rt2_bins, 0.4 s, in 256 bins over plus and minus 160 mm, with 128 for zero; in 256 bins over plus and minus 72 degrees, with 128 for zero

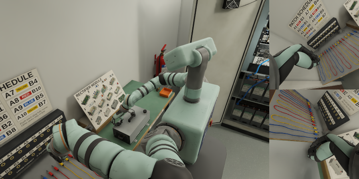R 455 -44 120, -1 -1 -100, 69 73 -2, 18, tips 12 25 104, 20 54 105, 5 57 105. L 301 442 462, 0 0 -100, -99 -17 0, 0, tips 13 -36 104, 20 -42 105, 5 -41 105. Base. Camera -121 598 995, 46 -69 -57, -85 -53 -4

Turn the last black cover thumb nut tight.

0 129 129 129 129 127 43 246 128 128 128 128 128 128 128 128 128 127 128 128 128 128 128 255 128 128 128 128 128 128 128 128 128 128 128 128
